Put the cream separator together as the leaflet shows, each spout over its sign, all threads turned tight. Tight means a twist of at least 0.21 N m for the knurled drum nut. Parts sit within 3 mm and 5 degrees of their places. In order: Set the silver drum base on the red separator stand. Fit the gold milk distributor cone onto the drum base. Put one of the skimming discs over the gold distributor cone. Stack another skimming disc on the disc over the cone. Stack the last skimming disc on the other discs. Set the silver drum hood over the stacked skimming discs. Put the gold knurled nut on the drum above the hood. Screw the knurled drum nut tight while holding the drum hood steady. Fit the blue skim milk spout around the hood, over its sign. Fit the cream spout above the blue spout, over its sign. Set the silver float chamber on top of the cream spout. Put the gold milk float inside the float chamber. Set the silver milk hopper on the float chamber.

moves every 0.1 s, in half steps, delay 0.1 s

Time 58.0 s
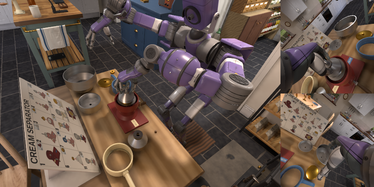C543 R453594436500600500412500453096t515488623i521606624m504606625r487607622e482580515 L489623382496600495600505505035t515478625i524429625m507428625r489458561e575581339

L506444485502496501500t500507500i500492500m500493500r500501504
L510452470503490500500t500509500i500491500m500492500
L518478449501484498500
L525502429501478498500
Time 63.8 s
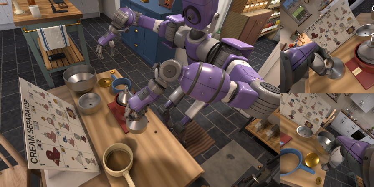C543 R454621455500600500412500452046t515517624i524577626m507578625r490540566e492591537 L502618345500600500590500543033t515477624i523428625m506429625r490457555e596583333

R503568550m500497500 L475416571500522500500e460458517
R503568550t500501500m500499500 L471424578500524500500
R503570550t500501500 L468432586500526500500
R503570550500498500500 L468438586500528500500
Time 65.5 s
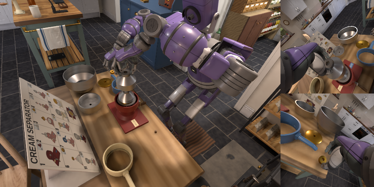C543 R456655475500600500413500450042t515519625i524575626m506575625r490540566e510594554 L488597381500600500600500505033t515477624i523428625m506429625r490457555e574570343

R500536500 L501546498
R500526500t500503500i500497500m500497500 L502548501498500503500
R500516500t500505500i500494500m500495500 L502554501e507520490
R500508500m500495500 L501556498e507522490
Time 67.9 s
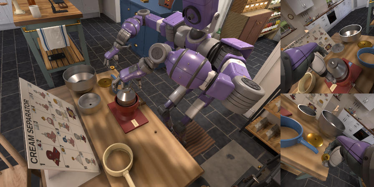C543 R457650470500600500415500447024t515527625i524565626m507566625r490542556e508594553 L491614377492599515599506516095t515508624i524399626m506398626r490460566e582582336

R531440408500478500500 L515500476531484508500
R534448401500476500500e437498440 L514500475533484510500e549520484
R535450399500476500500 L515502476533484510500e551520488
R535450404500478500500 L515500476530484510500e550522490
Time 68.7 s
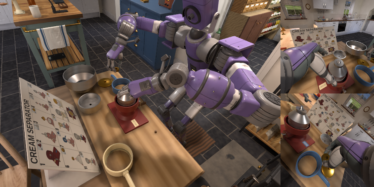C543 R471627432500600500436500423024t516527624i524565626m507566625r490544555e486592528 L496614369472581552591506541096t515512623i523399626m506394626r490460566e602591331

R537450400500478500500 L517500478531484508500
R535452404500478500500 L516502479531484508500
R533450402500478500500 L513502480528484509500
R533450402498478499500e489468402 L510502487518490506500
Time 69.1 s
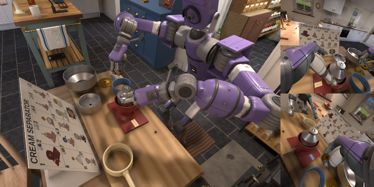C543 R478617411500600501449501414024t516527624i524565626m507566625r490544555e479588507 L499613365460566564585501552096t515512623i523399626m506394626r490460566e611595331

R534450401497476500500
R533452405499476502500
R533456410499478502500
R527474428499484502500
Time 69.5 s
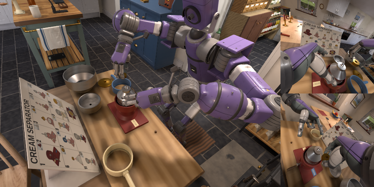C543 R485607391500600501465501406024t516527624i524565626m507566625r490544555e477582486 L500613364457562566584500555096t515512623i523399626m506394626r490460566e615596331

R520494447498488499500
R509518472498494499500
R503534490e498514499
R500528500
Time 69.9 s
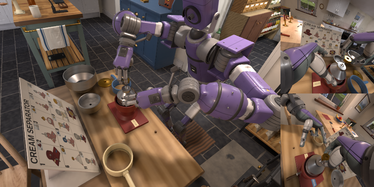C543 R488607381500600500471500404024t516527624i524565626m507566625r490544555e479581475 L500613364457562566584500555096t515512623i523399626m506394626r490460566e615596331

R499510502
Rt501513497
hold
hold
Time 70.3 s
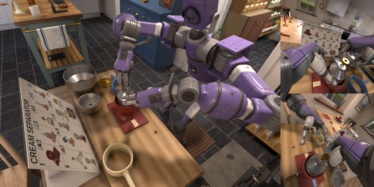C543 R488610382500600500471500404024t516527624i524565626m507566625r490544555e479582476 L500613364457562566584500555096t515512623i523399626m506394626r490460566e615596331

Lt500502499i500492497m500498499
Lt501509496i499485493m500493496r499499511
Lt500517491i498477487m499488493r498482537
Lt501520488i498476484m498481487r496440547
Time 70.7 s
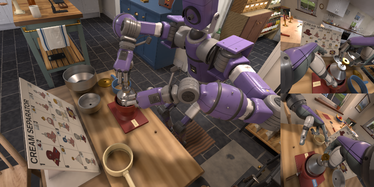C543 R488610382500600500471500404024t516527624i524565626m507566625r490544555e479582476 L500613364457562566584500555096t515517621i523391623m506390623r490460572e615596331

Lt498515488i499483487m498486489r498421530
Lt499508492i500490490m499489491r499426503
Lt500504495i500497495m499493494
Lr501483492
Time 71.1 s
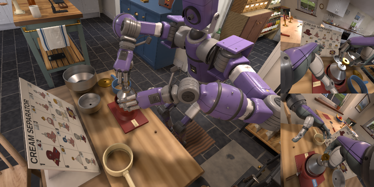C543 R488610382500600500471500404024t516527624i524565626m507566625r490544555e479582476 L500613364457562566584500555096t514535608i521370608m504373611r487378610e615596331

Rt501515496m499493497 Lt501498502i500505504m500502502r500500501
R500508500t502519495i498490497m499491497 L490512513t500491507i500510508m500509507r500509507
R500516500500498497500 L479528532t500488510i500512510m500512510r500513510
R500522500t502520494i498489497 L470544547t500489508i500513509m500512509r500513509e464510498
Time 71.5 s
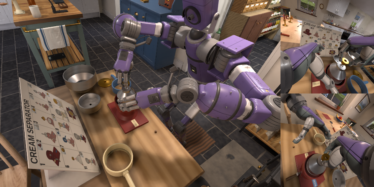C543 R488611382500600500471500404023t515527624i524565626m506566625r490544555e479583476 L499615366457562566584500555096t515531611i521377613m504376613r487376610e614597331

R500522500 L466550552t500492505i500512508m500512508r500512508
R500516500 L467544548i500506503m500505503r500505503
R500508500 L472542544t500497502i500505503m500505503r500505503
L476532535t500496502m500503502
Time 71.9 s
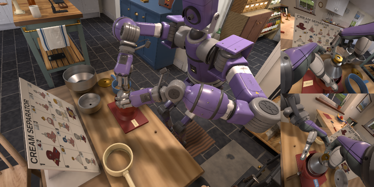C543 R488614382501600499472500404023t515527624i524565626m506565625r490544555e478585476 L492624376457562566584500554096t515521618i521389621m504387622r487388619e605600331

L484522525t500499501i500503503m500505503r500504502
L490514513t500499501i500505503m500505503r500505502
L496508505t500496503i500505503m500505502
L499502502t500494503i500505502m500505501r500504501
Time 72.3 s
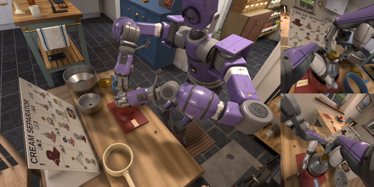C543 R489614382501600499472500404023t515527624i524565626m506565625r490544555e478585476 L489629380457562566584500555096t515519620i521393624m504393625r487393621e600604332

Lt500492503i500504501m500505500r500506500
Lt500492503i500504501m500504500
Li500506501m500505500r500505500
Lt500497501i500505500m500505500r500505500
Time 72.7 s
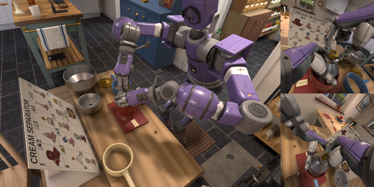C543 R489614382501600499472500404023t515527624i524564626m506565625r490544555e478585476 L489629381457562566584500555096t515510624i521399625m504398625r488399621e600604332

Lt500495501i500504500m500505500r500506500
Lt500495500i500503500m500505500r500505500
Li500504500m500505500r500505500
L500502500t500501500i500504500m500499500r500505500
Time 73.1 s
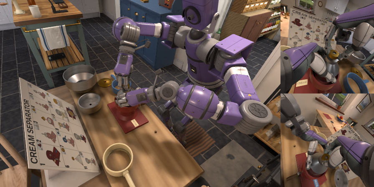C543 R489614382501600499472500404023t515527624i524564626m506565625r490544555e478585476 L489629381457562566584500555086t515505625i521404626m504403625r488406621e600604332

Lt500498501i500499500m500501500r500503500
Lt500489502i499502501m500502500r500501500
Lt500481502i499508501m500505500r500503500
L500502500t500480501i499512501m500506500r500504500
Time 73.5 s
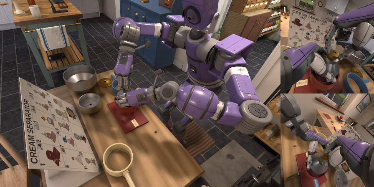C543 R488614382501600499472500404023t515527624i524564626m506565625r490544555e478585476 L489629381457562566584500555085t516504625i521404626m504403625r487407621e600604332

Lm500507500
R500502500500502500500t501521494i498488496m500490496 Lr500505501
R500502500502512501500t502523493i498487496m500489496 Li499510501
R498500499500528503500
R500500500502558501500
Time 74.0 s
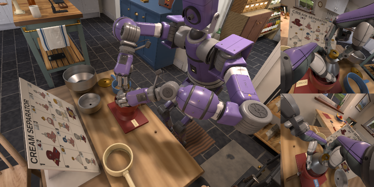C543 R488614382501600500469500405023t515527624i524564626m506565625r490544555e478585476 L489629381457562566584501555083t516503625i521406626m504404625r487408622e600604332

R500502500502588501500e516464455
R501502498502608501500
R501502498500612500500
R501502498500612500500e543458415 Lt498482502r501504500
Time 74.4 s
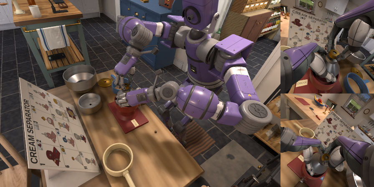C543 R488614382500600500423500436023t514527624i524564626m506566625r490544555e481579468 L489629381457562566584501555083t516503625i522406626m504404625r487408622e600604332

R503502500500612500500e559428417
R503502500502614501500e575414419
R500502500500614500500e581430421
R498500499500612500500
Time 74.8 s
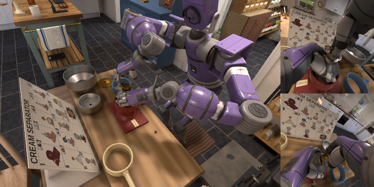C543 R489615381500600500401500511023t514527624i524564626m506566625r490544555e493567451 L489629381457562566584501554083t515503625i522407626m504404625r488408622e600604332

R500502500500612500500e566504422
R500502500500594500500e565498436
R501502498500578500500e568492446
R500502500500564500500e563498452
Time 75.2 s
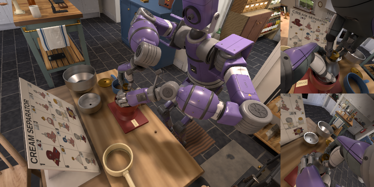C543 R488615381500600500436500577023t514527624i524564626m506565625r490544555e507563436 L489629380457562566584501555083t515503625i522407626m504404625r488408622e600604332

R500502497500552500500t502516496i499492498m500493498e561506456
R500500497499528502500t501504499i500498499m500498499
R501500498500494500500t500499500i500501500m500501500 Lt500481501i499508501
R499502502501450498500t500499500i500501500m500501500e470470537
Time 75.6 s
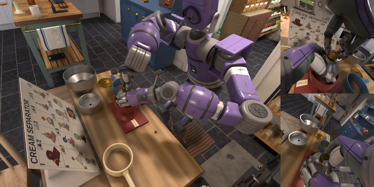C543 R488614381500600500467500594024t514527625i524564626m506566626r490544555e518564428 L489629380457562566584501555083t515503625i522407626m504404625r488408622e600604332

R499502502501412498500t500498500i499502500m500502500e440462567
R500500500498392499500t499498500i500502500m500503500e419474582
R500498500497386500500t500496500i499506500m500504500r500499502e417490585
R501498498498384499500t500498500r500497506
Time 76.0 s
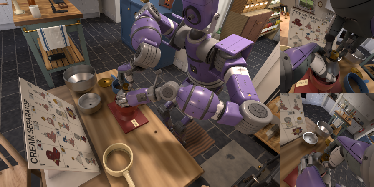C543 R488615382500600501425499566029t515524625i524567626m506568625r490544555e508558438 L489629380457562566584500555083t515503625i522406626m504404625r488408622e600604332

R500500500500386500500r500497506
R502500501500386500500i500500499r500498507e435514591
R500502503500384500500r500499505
R498502503500384500500
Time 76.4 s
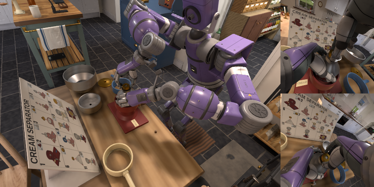C543 R489614381500600500401500490035t514522625i523572626m506571626r490540562e494558457 L489629380457562566584501555083t516503625i522406626m504404625r488408622e600604332

R499502502501386498500t501501500r500500502e453536590
R499502502501386498500
R497502500500396497500t500503500i500499501m500497500
R496502499498428499500t500506500i500496501m500495500
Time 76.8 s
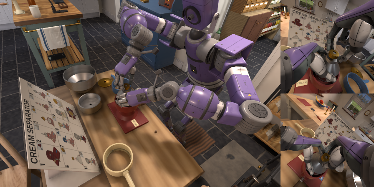C543 R489614382499600501440500420034t515522625i523571625m506571626r490540566e483566474 L489629380457562566584500555083t516503625i522406626m504404625r488408622e600604332

R498504499498470499500i500496500m500494500
R501502498501492498500t500502500i500494500m500494500e499500504
R500502500501504498500t500500499i500493500m500499500e504488498
R500502500501540498500t501509498i500496499m500496498e511474486
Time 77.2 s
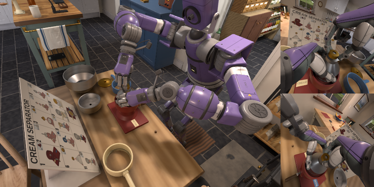C543 R488614382500600500469499405026t515526625i524568626m506566626r490540566e481571479 L489629380457562566584500555083t516503625i522406626m504404625r488408622e600604332

R503502500501582498500t502519495i499494498m500493497r500500497
R503502500500608500500t503527492i498491496m500489495
R501502498500616500500t502524492m499488495e541456421
R498502499502620501500i499489497m499487495r500500497
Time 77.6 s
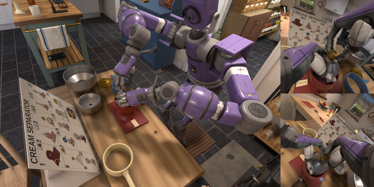C543 R488615382501600500429501429023t515528624i524565625m507567626r490540564e484564472 L489629381457562566584501555083t516503625i522406626m504404625r488408622e600604332

R498500499502618501500t502522493e555476399
R501500498502618501500r500500497
R500502500502618501500
R501500498500618500500i498490497r500501497
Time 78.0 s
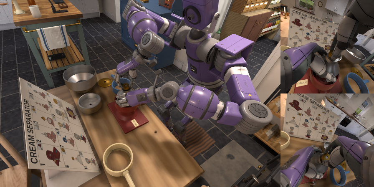C543 R488615381501600500400501505022t515528624i524565625m506566625r490540561e495559453 L489629380457562566584501555083t516503625i522406626m504404625r488408622e600604332

R500502500502616501500e558528416
R500502500502598501500e563510432
R500502500502578501500r500501498e564498448
R500502500500568500500e566496452
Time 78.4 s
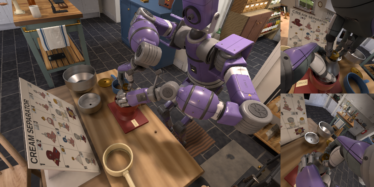C543 R488615381500600501434500575022t515528624i524565625m506566625r490541558e506564436 L489629380457562566584501555083t516503625i522406626m504404625r488408622e600604332

R500500500500556500500t502516496i499493498m500491497e560504457
R500500497499530502500t500505499i500498499m500497499r500500501
R498500499499500502500t500499500i500501500m500501500r500499501
R499502502500454500500t500499500i500502500m500502500e475468534
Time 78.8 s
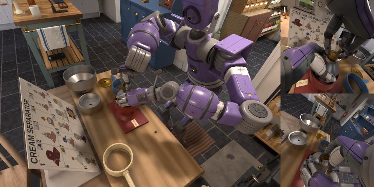C543 R489615381500600501467499594023t515528624i524565625m506566625r490542556e517564428 L489629380457562566584501554083t515503625i522406626m504404625r488408622e600604332

R499502502501416498500t500498500i500502500m500502500e449458562
R502500501500392497500t499498500i500502500m500503500e423472580
R500498500498386499500t499497499i500504500m500503500e414494585
R500498500497386500500
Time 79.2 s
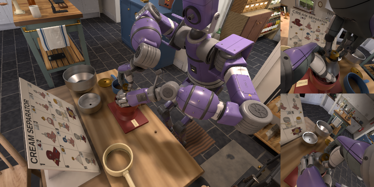C543 R488615382500600501426500567029t515525625i525568625m506569625r490541557e508558438 L489629380457562566584501555083t516503625i522406626m504404625r488408622e600604332

R500498500499384502500t500498500r500500501
R502500501500386500500i499501500r500499505e437508591
R500502500501384498500r500499506
R499502502501384498500r500499506
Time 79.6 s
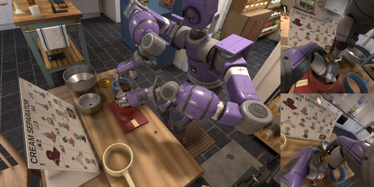C543 R489614381500600500400500492034t515522624i524571625m506571625r490541559e494558456 L489629380457562566584500555083t516503625i522406626m504404625r488408622e600604332

R499502502500384500500r500500504
R499502502500388500500e459546579
R497504500501392498500t500502500i500498500m500498500r500500502
R497502500500426497500t500505500i500495500m500495500r500500501
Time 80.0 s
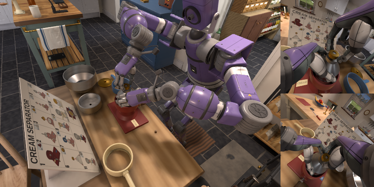C543 R489614382499600500439500421034t515522624i524571625m506571625r490540565e483566474 L489629380457562566584500555083t516503625i522406626m504404625r488408622e600604332

R497502500498464499500t500505500i500495500m500495500
R498502499t500505500i500495500m500495500
R501502498501500498500t500499500i500499500m500494500
Rt500507498i500497499m500497498
